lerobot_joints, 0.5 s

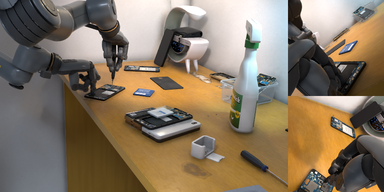R joints 14 35 -39 102 23 -54 21, 553 -136 74, 1 0 -100, 90 43 1, 0, tips 16 38 123, 24 53 124, 6 55 124, -14 43 56. L joints 10 1 -66 65 -66 -46 97, 464 -154 16, 46 -13 -88, -85 23 -48, 0, tips 23 -44 81, 23 -40 120, 6 -44 75, -13 -40 67. Torso joints 722. Base. Camera -174 -1048 377, 65 68 -32, 73 -68 4
{"right_j1.pos": 13.6, "right_j2.pos": 35.4, "right_j3.pos": -39.1, "right_j4.pos": 102.4, "right_j5.pos": 22.9, "right_j6.pos": -54.0, "right_j7.pos": 21.3, "right_grip.pos": 0, "right_thumb_x.pos": 16.5, "right_thumb_y.pos": 37.9, "right_thumb_z.pos": 122.5, "right_index_x.pos": 24.0, "right_index_y.pos": 52.7, "right_index_z.pos": 123.7, "right_middle_x.pos": 5.6, "right_middle_y.pos": 55.4, "right_middle_z.pos": 124.3, "right_ring_x.pos": -13.6, "right_ring_y.pos": 43.1, "right_ring_z.pos": 56.3, "left_j1.pos": 10.4, "left_j2.pos": 1.2, "left_j3.pos": -66.0, "left_j4.pos": 65.5, "left_j5.pos": -66.1, "left_j6.pos": -45.6, "left_j7.pos": 97.2, "left_grip.pos": 0, "left_thumb_x.pos": 23.5, "left_thumb_y.pos": -43.8, "left_thumb_z.pos": 80.6, "left_index_x.pos": 22.9, "left_index_y.pos": -39.7, "left_index_z.pos": 120.3, "left_middle_x.pos": 5.6, "left_middle_y.pos": -43.7, "left_middle_z.pos": 75.1, "left_ring_x.pos": -13.1, "left_ring_y.pos": -40.5, "left_ring_z.pos": 66.6, "t1.pos": 721.5, "forward.pos": 0.0, "left.pos": 0.0, "turn_left.pos": 0.0}

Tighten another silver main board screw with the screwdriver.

{"right_j1.pos": 36.1, "right_j2.pos": 41.5, "right_j3.pos": -47.2, "right_j4.pos": 86.0, "right_j5.pos": 85.3, "right_j6.pos": -62.2, "right_j7.pos": -57.5, "right_grip.pos": 0, "right_thumb_x.pos": 16.9, "right_thumb_y.pos": 58.5, "right_thumb_z.pos": 114.2, "right_index_x.pos": 24.0, "right_index_y.pos": 45.2, "right_index_z.pos": 120.9, "right_middle_x.pos": 5.6, "right_middle_y.pos": 37.6, "right_middle_z.pos": 114.2, "right_ring_x.pos": -13.5, "right_ring_y.pos": 43.2, "right_ring_z.pos": 56.3, "left_j1.pos": 10.7, "left_j2.pos": 1.0, "left_j3.pos": -66.0, "left_j4.pos": 64.2, "left_j5.pos": -66.3, "left_j6.pos": -45.4, "left_j7.pos": 97.7, "left_grip.pos": 0, "left_thumb_x.pos": 23.5, "left_thumb_y.pos": -43.9, "left_thumb_z.pos": 79.9, "left_index_x.pos": 22.9, "left_index_y.pos": -36.6, "left_index_z.pos": 118.8, "left_middle_x.pos": 5.6, "left_middle_y.pos": -43.6, "left_middle_z.pos": 75.6, "left_ring_x.pos": -13.1, "left_ring_y.pos": -40.5, "left_ring_z.pos": 66.5, "t1.pos": 720.9, "forward.pos": 0.0, "left.pos": 0.0, "turn_left.pos": 0.0}
